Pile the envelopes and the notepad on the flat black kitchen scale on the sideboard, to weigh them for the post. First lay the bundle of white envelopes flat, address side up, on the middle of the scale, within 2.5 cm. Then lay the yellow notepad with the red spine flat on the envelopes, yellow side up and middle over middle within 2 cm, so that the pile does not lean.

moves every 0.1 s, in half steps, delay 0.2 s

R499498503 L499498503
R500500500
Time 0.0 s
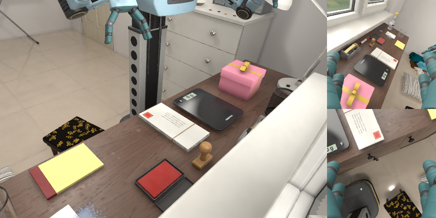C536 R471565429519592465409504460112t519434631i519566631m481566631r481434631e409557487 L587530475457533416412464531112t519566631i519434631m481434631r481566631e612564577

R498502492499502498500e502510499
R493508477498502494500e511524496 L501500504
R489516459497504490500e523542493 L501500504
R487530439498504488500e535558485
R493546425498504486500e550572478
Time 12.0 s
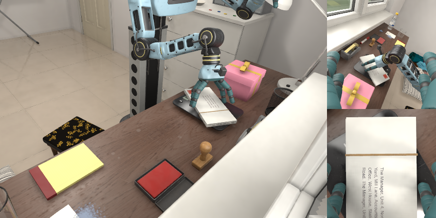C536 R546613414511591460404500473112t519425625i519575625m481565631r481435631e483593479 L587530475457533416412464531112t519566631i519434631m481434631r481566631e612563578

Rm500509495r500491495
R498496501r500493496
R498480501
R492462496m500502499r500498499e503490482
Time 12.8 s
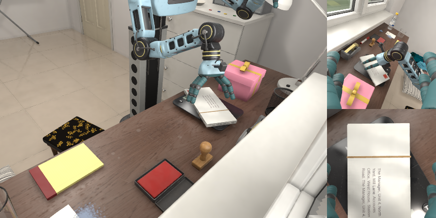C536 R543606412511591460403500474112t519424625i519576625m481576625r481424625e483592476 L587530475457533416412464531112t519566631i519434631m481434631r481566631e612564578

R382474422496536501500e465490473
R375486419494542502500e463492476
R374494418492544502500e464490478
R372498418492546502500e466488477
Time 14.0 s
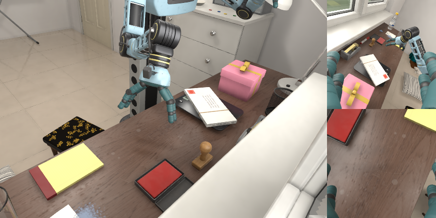C536 R486601374481588456407499537112t519425625i519575626m481575626r481425626e469584462 L587530475457533416412464531112t519566631i519434631m481434631r481566631e612563578

R373506420493546504500t500503502i500497502m500497502e482448447
R373512422493544504500t500499500i500497501m500498501r500502501
R383522427492538502500t500506502i500487504m500489504r500511504
R396532436494530502500t500502501i500494502m500495502r500505502
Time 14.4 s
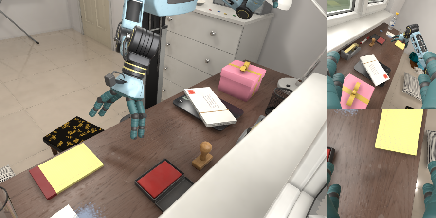C536 R469602362471587460418499557112t519428628i519571628m481571628r481429629e468579456 L587530475457533416412464531112t519566631i519434631m481434631r481566631e612563578

R420538451494520502500t500508503i500487504m500487504r500513504
R444536469t500499500i500506498m500505498r500495498
R470526484
hold
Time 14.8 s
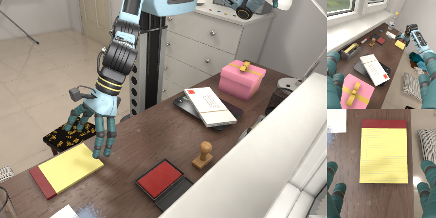C536 R453607352464586463428499569111t519433630i519561632m481562632r481439632e466570449 L587530475457533416412464531112t519566631i519434631m481434631r481566631e612564578

hold
hold
R499500503
hold
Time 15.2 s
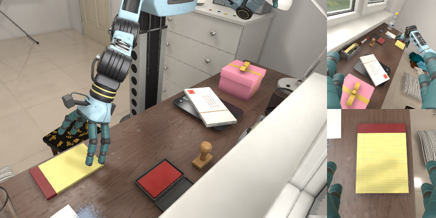C536 R451609350463585463428500570112t519430629i519569629m481569629r481431629e466568447 L587530475457533416412464531112t519566631i519434631m481434631r481566631e612564578

hold
R510500514
R521506527
R530524535
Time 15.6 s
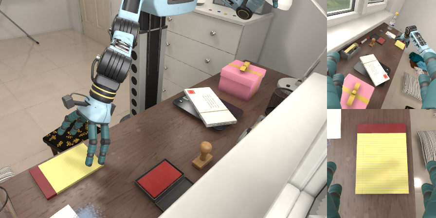C536 R450610350463585462428500570112t519430629i519570629m481570629r481431629e466568447 L587530475457533416412464531112t519566631i519434631m481434631r481566631e612564578

R532540534498500501500
R523548526
R514544517t500504502i500495502m500496502r500504502
R505532509t500510502i500489502m500490502r500510502
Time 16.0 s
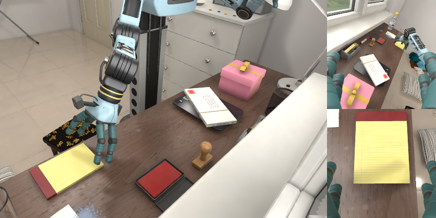C536 R455614354463585462428500570112t519430629i519570629m481570629r481431629e466573451 L587530475457533416412464531112t519566631i519434631m481434631r481566631e612564578

R502520506m500490502r500510502
Rt500507501m500491501r500509501
Rt500506500i500495500m500494500r500505500
Rt500506500i500495500m500494500r500506500
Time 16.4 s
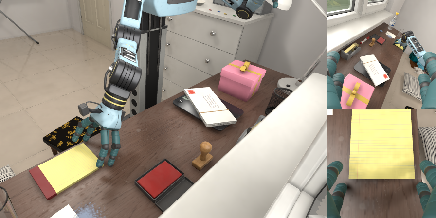C536 R456619356463585462428500570104t519440631i519560631m481561631r481439631e467575453 L587530475457533416412464531112t519566631i519434631m481434631r481566631e612564578

Rt500501500i500498500m500497501r500503501
Rt500505501i500492501m500490502r500510502
Rt500509501i500485501m500483502r500517502
R501502502500498500500t500513501i500480501m500477502r500522502
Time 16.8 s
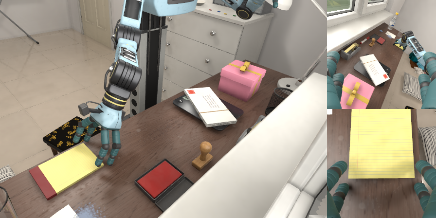C536 R456619356463585462428500570094t519445631i519555631m481558631r481442631e467575453 L587530475457533416412464531112t519566631i519434631m481434631r481566631e612564578

R509500510500494500500t500497499i500504499m500499500r500501500
R521500521500488500500t500493499m500505499r500495499
R537500532500480500500m500509498r500490498
R547498542500474500500m500508498r500492498
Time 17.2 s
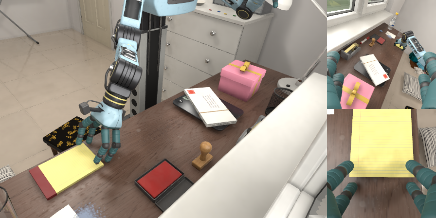C536 R456618356464585461427500569078t519451632i519545632m481547632r481453632e466576453 L587530475457533416412464531112t519566631i519434631m481434631r481566631e612564578

R547496542500474500500m500505499e485536540
R539496538500478500500t500494500i500506500m500507500r500494500
R525494526t500484498i500517498m500515498r500485498
R513494515m500513499r500487499
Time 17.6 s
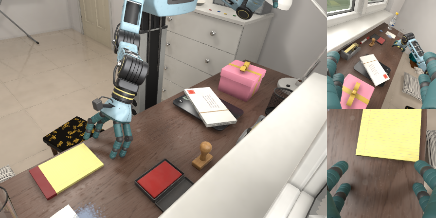C536 R463618362469585457419500559092t519446631i519554631m481557630r481444630e465582459 L587530475457533416412464531112t519566631i519434631m481434631r481566631e612564578

R504494507m500508499
Ri500504499
hold
hold
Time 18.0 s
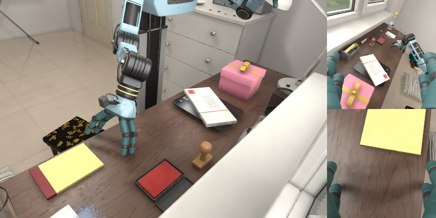C536 R466618364471585456417500555112t519430629i519570629m481570629r481430629e464584462 L587530475457533416412464531112t519566631i519434631m481434631r481566631e612564578

hold
R497486499500502500500
R492474494500504500500
R477468480500510500500
R458470465500514500500
R440480447500520500500
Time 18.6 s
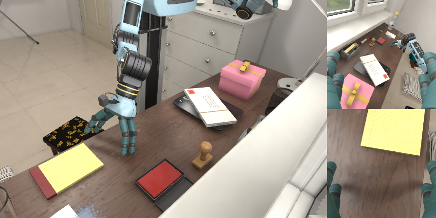C536 R465616363470585456417500556112t519430629i519570629m481570629r481430629e464583461 L587530475457533416412464531112t519566631i519434631m481434631r481566631e612564578

R431492440500522500500
R434508443500522500500
R446520454500518500500
R464526471
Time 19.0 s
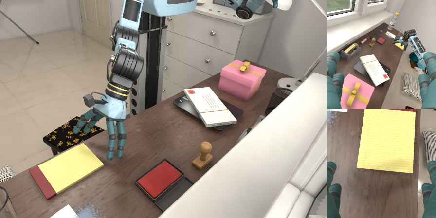C536 R458613356467585459423500563112t519430629i519570629m481570629r481430629e465576454 L587530475457533416412464531112t519566631i519434631m481434631r481566631e612564578

R479526486498506501500t500506502i500493502m500493502r500509502
R491522497t500512502i500487502m500487502r500515502
R496514501
Ri500493500m500494500r500505500
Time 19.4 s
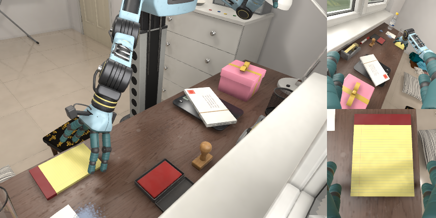C536 R451617350463585463428499569112t519431629i519569629m481569629r481431630e466568447 L587530475457533416412464531112t519566631i519434631m481434631r481566631e612564578

Rt500505500i500495500m500501500r500502500
Rt500502500i500497501m500496501r500504501
Rt500505501i500492502m500489502r500511502
Rt500508502i500486503m500482503r500518503
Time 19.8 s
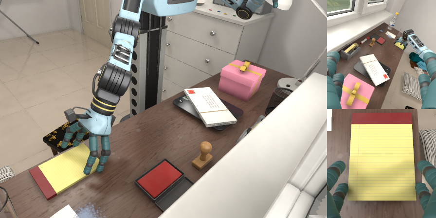C536 R450619350463585462428500570097t519444631i519557631m481561631r481441631e466567447 L587530475457533416412464531112t519566631i519434631m481434631r481566631e612564578

Rt500510502i500484502m500479503r500521503
R501502504
R510500512500498500500i500493500
R521496521500494500500t500492498i500512497m500496500r500504500
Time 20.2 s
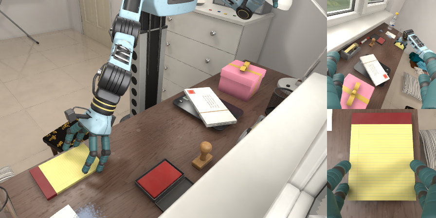C536 R450619350463585462428500570074t519453633i519543634m481558631r481442631e466567447 L587530475457533416412464531112t519566631i519434631m481434631r481566631e612564578

R539496538500486500500m500495500r500505500
R553496551500480500500t500493498m500494500r500506500
R560494559500478500500i500506499m500492501r500507501
R561496561500476500500m500491501r500508501
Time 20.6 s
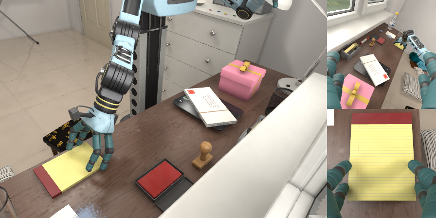C536 R454619352465585460425500567087t519447632i519550632m481559630r481441630e466574452 L587530475457533416412464531112t519566631i519434631m481434631r481566631e612564578

R553498555500480500500r500509501e491544545
R543498543502486499500t500495500i500506500m500495502r500505502
R528496529502492499500t500484498i500516498m500508501r500492501
R515492514m500510500r500490500
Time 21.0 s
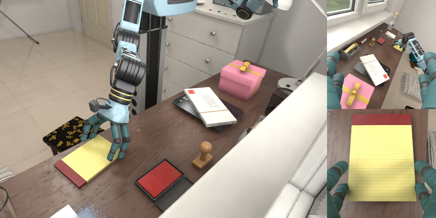C536 R462618360469585456419500558091t519446631i519554631m481558630r481441630e465581459 L587530475457533416412464531112t519566631i519434631m481434631r481566631e612564578

Rm500511499r500489499
Rm500506498r500494498
hold
hold
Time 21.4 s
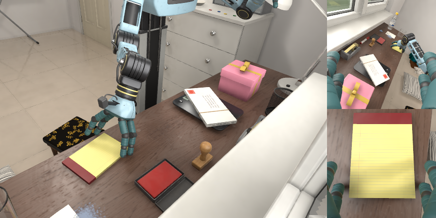C536 R465618363471585456417500555112t519430629i519569629m481569630r481431630e464583461 L587530475457533416412464531112t519566631i519434631m481434631r481566631e612563578

R497484499
R491472492502500499500
R477468472503500497500
R464474451505502496500
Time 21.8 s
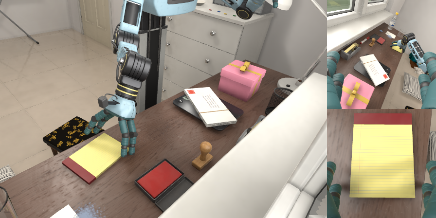C536 R465617363471585456417500555112t519430629i519570629m481570629r481430629e464583461 L587530475457533416412464531112t519566631i519434631m481434631r481566631e612563578

R456496440507502496500
R457514442507502496500
R467526460
R481528479t500506502i500494502m500494502r500506502
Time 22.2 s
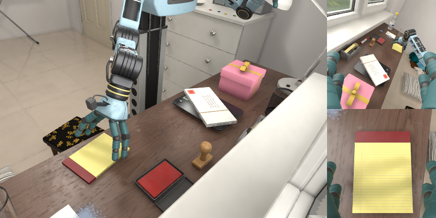C536 R460614356472587459417499556112t519430629i519570629m481570629r481430629e465577455 L587530475457533416412464531112t519566631i519434631m481434631r481566631e612563578

R491522492t500513502i500488502m500488502r500512502 L499498504
R496514499t500511502
R499508503i500494501
Rt500505500i500495500m500494500r500506500
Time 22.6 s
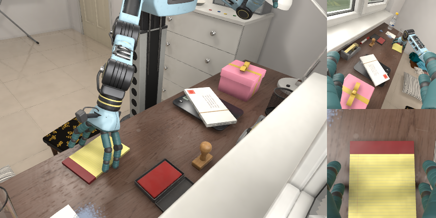C536 R457619351473588461417499556103t519441631i519560631m481561631r481439631e466571449 L587530475457533416412464531112t519566631i519434631m481434631r481566631e612563578

Rt500501500i500499500m500498501r500503501
Rt500503501i500494501m500493502r500509502
Rt500505501i500489502m500487503r500514503
Rt500509501i500485502m500482503r500518503
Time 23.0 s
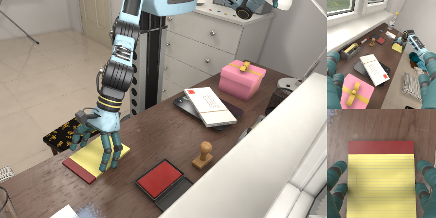C536 R457619351473588461417500556097t519444631i519557631m481559631r481440630e466571450 L587530475457533416412464531112t519566631i519434631m481434631r481566631e612563578

Rt500507501r500518503
R499496503t500506500i500491500m500481502r500519502
R499480503t500495499i500510498m500496500r500505501
R503454503m500495500r500506501
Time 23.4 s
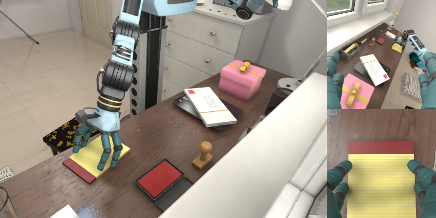C536 R457619351473588461417500556074t519453633i519542633m481558631r481441631e466571450 L587530475457533416412464531112t519566631i519434631m481434631r481566631e612563578

R512422511i500511498
R531406526500496500500m500493501r500508501
R558412547500486500500m500492501
R587432565500476500500m500491501r500509501e502544535
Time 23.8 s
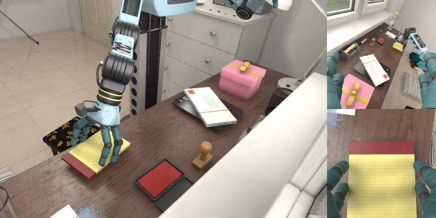C536 R458612352473588461417500556090t519447632i519553631m481559630r481441631e466571450 L587530474457533416412464531112t519566631i519434631m481434631r481566631e612563578

R608458580500468500500m500490501r500510501e505552544
R619476587502464499500m500489501r500511501e509554550
R623490592502462499500m500488502e513550550
R623496594502462499500m500487502r500512501e517546549
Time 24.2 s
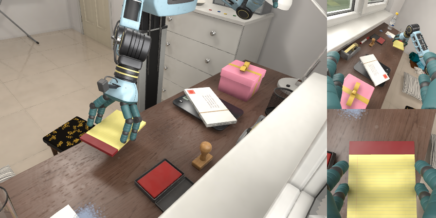C536 R471602361478587457411500546091t519447632i519554631m481559630r481442630e466577454 L587530475457533416412464531112t519566631i519434631m481434631r481566631e612563578

R625500593502462499500m500486502r500513502e519540547
R625500591502460499500r500514502
R625500591504460499500m500485502
R625500593504460499500m500484503r500515503
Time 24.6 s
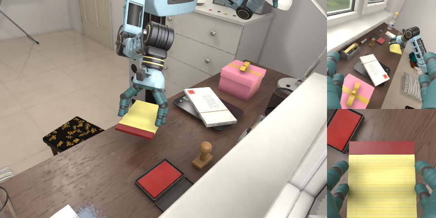C536 R492601376488587453403499524091t519447632i519554631m481558630r481442630e468586464 L587530475457533416412464531112t519566631i519434631m481434631r481566631e612563578

R625500593502460499500m500483503r500516503
R625500593502460499500m500482503r500517503e527518532
R625500591502460499500m500482503r500518503e527514527
R623500592501460497500m500481503r500519503e530512524
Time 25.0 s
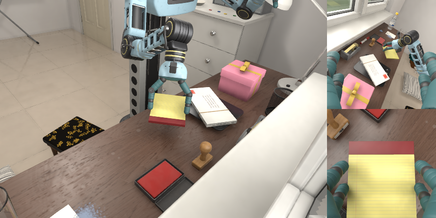C536 R509601388496588452400499506091t519447632i519554631m481558630r481442630e471589469 L587530475457533416412464531112t519566631i519434631m481434631r481566631e612563578

R623504592501460497500r500520503e534510523
R620508591501464497500m500480502e537510524
R612512585502468499500m500479502r500521502e538508522
R598516574502476499500m500478502r500522502e536506520
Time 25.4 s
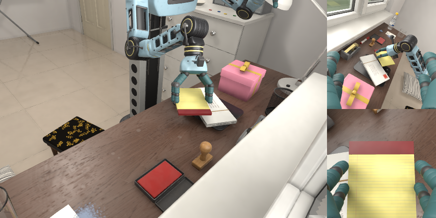C536 R528602402506588453401499485091t519447632i519554631m481558630r481442630e475592473 L587530475457533416412464531112t519566631i519434631m481434631r481566631e612563578

R577520558m500477502
R550520541r500523502
R529514525m500476502r500524502
Rm500475502r500525502
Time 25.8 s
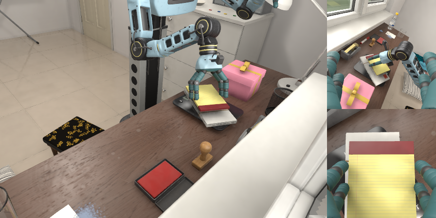C536 R544605414512588454404499473091t519447632i519554631m481558630r481442630e481593477 L587530475457533416412464531112t519566631i519434631m481434631r481566631e612563578

hold
Rm500474502r500526502
Rm500473501r500527501
hold
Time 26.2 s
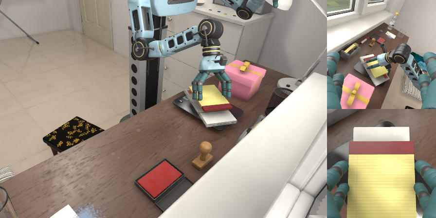C536 R546606415513588455404500473091t519447632i519554631m481558630r481442630e482593478 L587530475457533416412464531112t519566631i519434631m481434631r481566631e612563578

R498502501m500472501r500528501
R497510499m500471501r500529501
R497520497
R497524497m500470501r500530501
R496520499m500469501
R498514501r500531501
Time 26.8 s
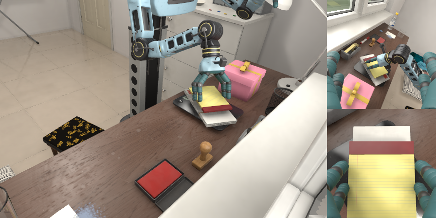C536 R546608415513588455404500473091t519447632i519554631m481558630r481443630e481593479 L587530475457533416412464531112t519566631i519434631m481434631r481566631e612563578

R499508503500498500500t500489500i500510500m500478506r500521506
R499500503t500479495i500520496m500491505r500508505
R499494503t500482495i500518495m500495504r500505504
Rm500498502r500503502
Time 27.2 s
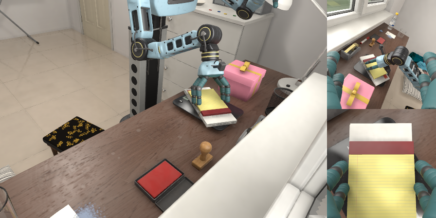C536 R545610415513588455404500473096t519444632i519556631m481558631r481442631e481594479 L587530475457533416412464531112t519566631i519434631m481434631r481566631e612563578

Rt500497498m500501500r500500501
Rm500503499r500497499
Rm500506498r500494498
Rm500510496r500490495
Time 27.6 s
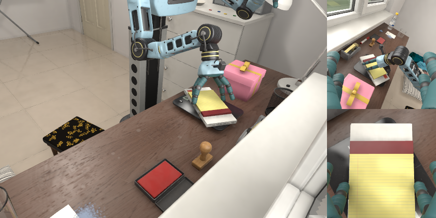C536 R545610415513588455404500472112t519426627i519573627m481559633r481441633e481594479 L587530475457533416412464531112t519566631i519434631m481434631r481566631e612563578

Rm500512495r500488495
R498494501m500510495r500490495
R498480501
R497460503497500499500
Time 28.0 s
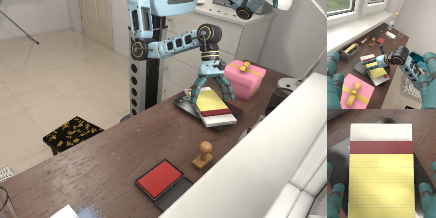C536 R545610415513588455404500472112t519426626i519574626m481568630r481432630e481594479 L587530475457533416412464531112t519566631i519434631m481434631r481566631e612564578

R494434508
R488414516493500498500
R479398527489502497500e504492484
R468394539484502496500e494494487
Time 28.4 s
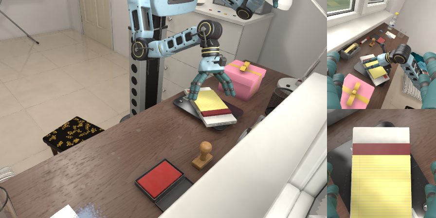C536 R545605415513588454404500472112t519426626i519574626m481574627r481426627e482593478 L587530475457533416412464531112t519566631i519434631m481434631r481566631e612564578

R460398548482502495500e487498491
R461412550484500495500e492502500
R466430544486500496500e517510528
R473450534e544514555
